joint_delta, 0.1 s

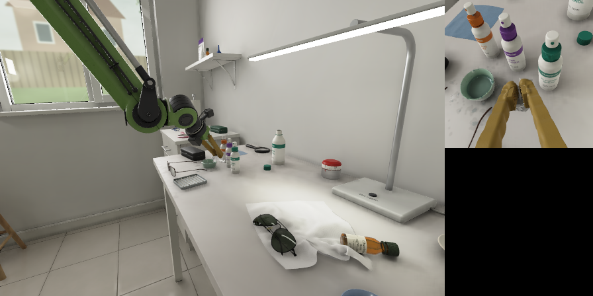R joints 44 37 148 -148 -52 -45, 697 -482 85, 72 -12 -68, -17 -99 0, 2. Torso joints 184. Camera -12 -766 293, 91 34 -24, 34 -94 -4

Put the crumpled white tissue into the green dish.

R477508500503504501504
